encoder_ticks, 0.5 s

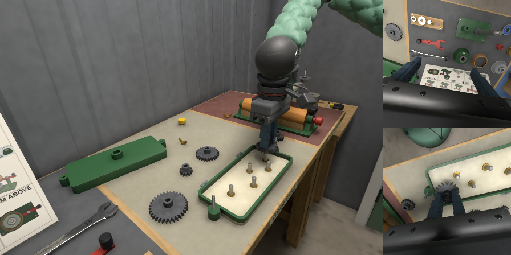R joints 121 18 -104 128 -69 69 -77, 466 101 70, 0 0 -100, 0 100 0, 20. L joints 16 109 3 106 113 -103 16, 538 659 276, 0 0 -100, 0 100 0, 110. Torso joints 453. Camera 247 567 366, 66 -61 -45, -70 -71 -7
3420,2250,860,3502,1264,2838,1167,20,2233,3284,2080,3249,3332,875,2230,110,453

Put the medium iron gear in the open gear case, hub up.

3403,2245,844,3507,1236,2825,1178,0,2234,3284,2079,3250,3332,875,2230,110,453
